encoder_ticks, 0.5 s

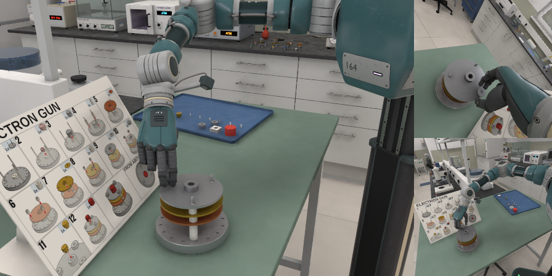R joints 92 40 -105 93 104 -40 -22, 565 -36 123, 0 0 -100, 39 92 0, 30, tips 15 24 125, 24 70 125, 6 69 125, -10 40 66, -21 39 60. Torso joints 755. Base. Camera 805 635 523, -40 -82 -41, -90 44 -1
3090,2506,851,3109,3227,1589,1799,30,15,24,125,24,70,125,6,69,125,-10,40,66,-21,39,60,755,0,0,2048

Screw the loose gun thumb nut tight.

3015,2364,978,2815,3479,1171,1074,30,15,24,125,24,70,126,6,69,125,-10,40,65,-21,39,60,750,0,0,2048
